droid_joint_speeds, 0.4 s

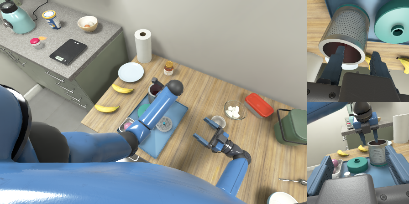R joints 29 -10 83 96 -98 -106, 401 -144 213, 39 91 13, 92 -39 1, 94. L joints -25 16 85 -27 -94 -99, 558 105 164, 29 36 -89, -86 51 -7, 48. Torso joints 768. Base. Camera 94 17 917, 48 13 -87, 26 -97 0

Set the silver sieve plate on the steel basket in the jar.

[0.00, 0.00, 0.00, 0.00, 0.00, 0.00, 0.00, -0.04, -0.12, 0.12, 0.39, -0.20, 0.62, 0.49, 0.000, 0.000, 0.000, 0.000]
